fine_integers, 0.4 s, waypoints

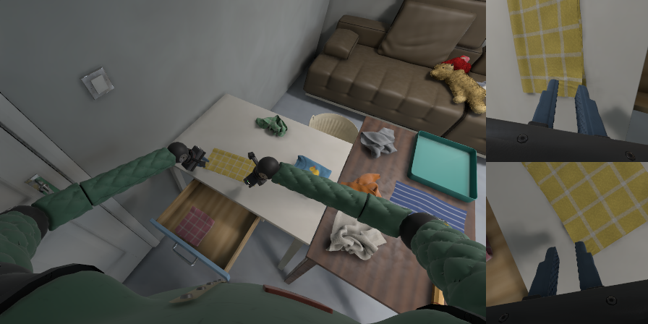R 663 31 825, 25 35 -90, 77 -64 -3, 22. L 744 261 823, 40 -34 -85, -67 53 -53, 22. Base. Head 6 53. Camera 137 10 1688, 59 6 -81, 10 -100 0
66319,3136,82492,-26028,-12147,-5633,2168,74439,26144,82280,-12206,25487,-7389,2224,0,0,0,985,9294

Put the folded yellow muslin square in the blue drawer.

68337,3752,82489,-26611,-10794,-4654,2806,74166,25106,82245,-10912,26012,-6665,2523,-14,8,1,982,9295
